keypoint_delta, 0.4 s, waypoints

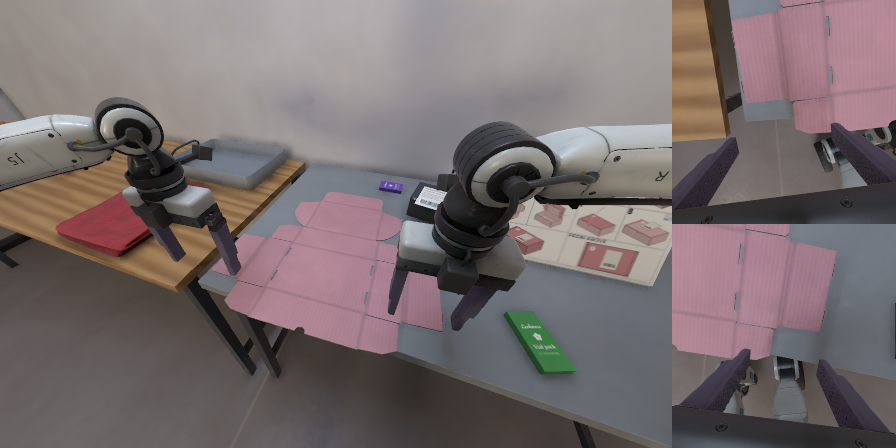R 144 347 188, 0 100 0, 96 0 -26, 90. L -265 348 300, 0 100 0, 96 0 -26, 124. Base. Head 0 40. Camera 1237, 0 64 77, 100 0 0

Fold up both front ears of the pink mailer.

R500528504565500479432500516 L502528506428499522571499482 B500500500
